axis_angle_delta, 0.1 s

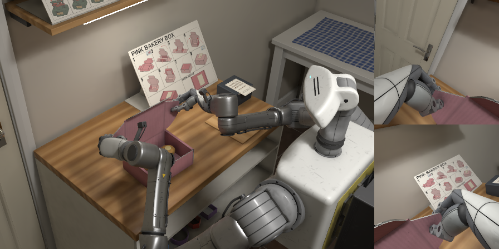R 691 -122 1035, 63 55 -54, 66 -75 0, 7, tips 16 37 134, 26 58 136, 7 62 136, -11 43 72. L 705 154 1035, 57 -62 -54, -74 -67 0, 4, tips 17 -40 134, 25 -57 136, 7 -62 136, -11 -44 71. Base. Camera -237 875 2040, 51 -59 -62, -74 -67 3

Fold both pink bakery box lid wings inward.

right position: -1.2 1.1 -0.1; rotation: 0.01 0.01 -1.00 6.8; gripper: 0.0; thumb: 0.3 2.7 -1.0; index: -0.3 -1.0 -0.5; middle: -0.1 -1.4 -0.6; ring: 0.0 0.0 -0.3
left position: -1.2 -0.9 0.0; rotation: 0.01 0.01 1.00 6.5; gripper: 0.0; thumb: 0.3 -2.9 -1.3; index: -0.3 1.1 -0.6; middle: -0.2 1.6 -0.9; ring: 0.0 0.0 -0.3
base: 0.0 0.0 0.0
